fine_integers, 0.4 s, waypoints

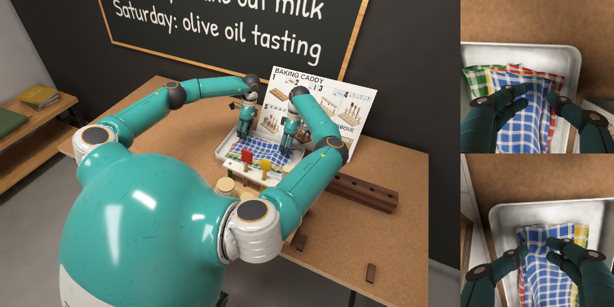R 608 -135 58, -11 0 -99, -99 -4 11, 24, tips 0 -21 145, 12 20 146, -12 20 146. L 607 57 51, -10 1 -99, 99 3 -10, 24, tips 0 21 146, 12 -20 147, -12 -20 147. Base. Camera -192 -331 828, 61 35 -71, 50 -87 0
60770,-13527,5796,22082,-21255,-1157,2442,0,-2136,14534,1151,2010,14628,-1151,2023,14638,60696,5703,5078,-21300,-21980,1042,2438,0,2136,14554,1152,-2004,14689,-1151,-2019,14677,0,0,0

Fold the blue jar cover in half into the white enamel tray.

61178,-13573,6046,22220,-21385,-896,2623,0,-2179,14540,1152,2034,14630,-1152,2058,14648,61104,5697,5397,-21443,-22124,825,2619,0,2168,14550,1151,-2019,14666,-1152,-2061,14701,-9,11,0
